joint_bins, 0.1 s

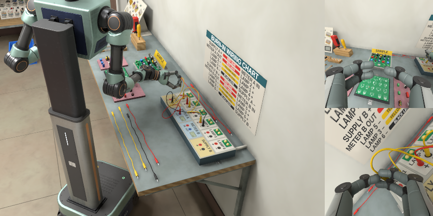R joints -18 -3 100 -72 -55 -143, 434 -404 148, 53 -77 -36, -75 -22 -63, 0, tips 0 -6 129, 12 7 131, -12 -1 128. L joints -32 21 139 48 -38 60, 423 148 323, 77 -54 -33, -57 -82 0, 18, tips 0 18 130, 12 -17 130, -12 -17 130. Torso joints 870. Base. Camera -1162 -1038 1197, 73 35 -59, 43 -90 0

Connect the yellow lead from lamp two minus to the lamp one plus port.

130 129 120 125 129 135 0 128 128 128 128 128 128 128 128 128 128 128 128 128 128 128 37 128 128 128 128 128 128 128 128 128 128 128 128 128
